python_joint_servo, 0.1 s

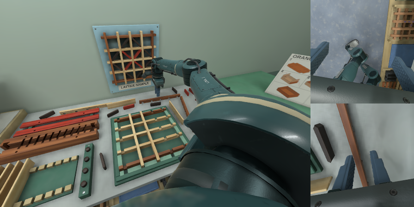R joints 87 57 -103 38 -78 79 -76, 509 -594 52, 0 0 -100, 83 -56 0, 28. L joints 99 94 -93 128 -87 95 81, 309 387 147, 0 0 -100, 72 -69 0, 110. Torso joints 401. Base. Head -50 38. Camera 85 -66 492, 51 -60 -62, -77 -64 0
right.servo_j([1.523, 0.987, -1.806, 0.662, -1.364, 1.381, -1.323])
right.gripper.move(0.028)
left.servo_j([1.731, 1.633, -1.620, 2.234, -1.514, 1.663, 1.413])
left.gripper.move(0.110)
torso.move(0.401)
base.move(0.000, 0.000, 0.000)
head.move(-0.873, 0.663)

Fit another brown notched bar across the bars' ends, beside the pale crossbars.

right.servo_j([1.517, 0.985, -1.806, 0.663, -1.365, 1.371, -1.319])
